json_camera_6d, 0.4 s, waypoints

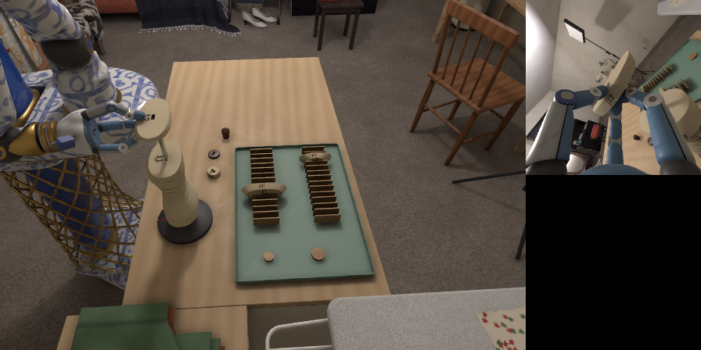R -241 -102 690, 97 -17 15, 0 66 75, 8, tips 0 -17 144, 6 7 141, -5 8 141. Base. Camera 803, 0 -66 -75
{"arm": {"position": [-0.241, -0.102, 0.690], "rotation": [0.230, 0.732, -0.641, 0.002, 0.658, 0.753], "gripper": 0.008, "thumb": [0.000, -0.017, 0.144], "index": [0.006, 0.007, 0.141], "middle": [-0.005, 0.008, 0.141]}, "base": [0.000, 0.000, 0.000]}

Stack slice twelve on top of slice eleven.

{"arm": {"position": [-0.240, -0.089, 0.705], "rotation": [0.219, 0.747, -0.628, 0.011, 0.641, 0.767], "gripper": 0.018, "thumb": [0.000, 0.010, 0.127], "index": [-0.018, -0.011, 0.120], "middle": [0.018, -0.010, 0.119]}, "base": [0.000, 0.000, 0.000]}
